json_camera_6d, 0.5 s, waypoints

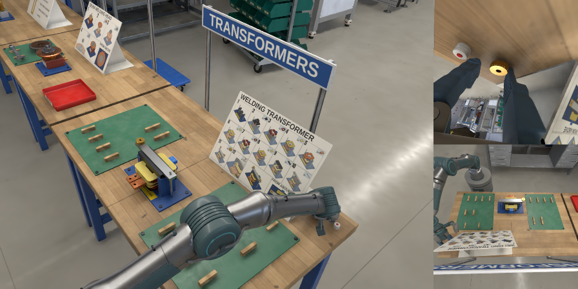R 342 233 1184, 18 29 94, -93 -26 26, 48. Base. Camera 929, 4 -77 -63
{"arm": {"position": [0.342, 0.233, 1.184], "rotation": [-0.315, 0.922, -0.224, -0.932, -0.256, 0.256], "gripper": 0.048}, "base": [0.000, 0.000, 0.000]}

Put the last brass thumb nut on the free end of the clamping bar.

{"arm": {"position": [0.342, 0.234, 1.184], "rotation": [-0.316, 0.923, -0.221, -0.932, -0.258, 0.254], "gripper": 0.008}, "base": [0.000, 0.000, 0.000]}
